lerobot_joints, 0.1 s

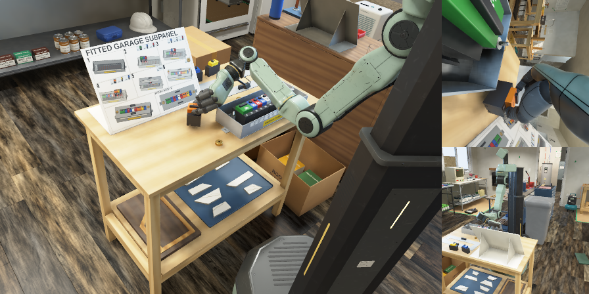R joints -37 19 92 62 -99 -137, 383 487 81, 11 79 -60, -99 13 0, 22, tips 20 27 148, 21 84 150, 8 52 84, -13 48 74. Torso joints 608. Base. Camera -681 572 797, 75 -14 -64, -9 -99 10
{"j1.pos": -36.9, "j2.pos": 19.1, "j3.pos": 91.6, "j4.pos": 62.3, "j5.pos": -99.1, "j6.pos": -137.0, "grip.pos": 19, "thumb_x.pos": 20.1, "thumb_y.pos": 26.9, "thumb_z.pos": 148.2, "index_x.pos": 20.7, "index_y.pos": 83.8, "index_z.pos": 149.7, "middle_x.pos": 8.4, "middle_y.pos": 51.8, "middle_z.pos": 83.7, "ring_x.pos": -13.3, "ring_y.pos": 48.4, "ring_z.pos": 74.0, "t1.pos": 608.1, "forward.pos": 0.0, "left.pos": 0.0, "turn_left.pos": 0.0}

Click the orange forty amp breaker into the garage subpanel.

{"j1.pos": -35.4, "j2.pos": 15.8, "j3.pos": 102.4, "j4.pos": 60.3, "j5.pos": -96.2, "j6.pos": -126.9, "grip.pos": 6, "thumb_x.pos": 21.1, "thumb_y.pos": 48.7, "thumb_z.pos": 143.3, "index_x.pos": 23.4, "index_y.pos": 61.8, "index_z.pos": 143.7, "middle_x.pos": 8.4, "middle_y.pos": 51.8, "middle_z.pos": 79.7, "ring_x.pos": -13.2, "ring_y.pos": 49.4, "ring_z.pos": 71.0, "t1.pos": 608.2, "forward.pos": 0.0, "left.pos": 0.0, "turn_left.pos": 0.0}
